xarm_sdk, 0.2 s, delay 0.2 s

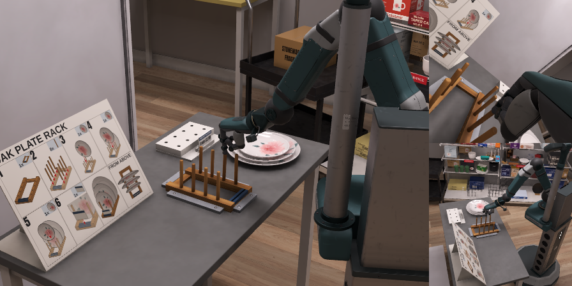R 344 449 120, 15 23 -96, 54 80 27, 0, tips 21 44 80, 18 46 124, 6 44 74. Base. Camera -1222 312 939, 89 10 -45, 11 -99 0
arm.set_servo_cartesian([344.0, 448.8, 120.0, 164.2, -0.2, 145.9])
arm.set_gripper_position(0)
arm.move_thumb(21.1, 44.3, 80.4)
arm.move_index(17.7, 46.0, 123.9)
arm.move_middle(5.8, 43.6, 74.3)
base.move(0.0, 0.0, 0.0)

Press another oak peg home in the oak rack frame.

arm.set_servo_cartesian([329.2, 417.2, 139.6, 164.9, -0.1, 145.4])
arm.move_thumb(21.1, 44.5, 80.5)
arm.move_index(17.4, 47.6, 124.8)
arm.move_middle(5.8, 43.6, 74.2)
base.move(0.2, 0.0, 0.0)
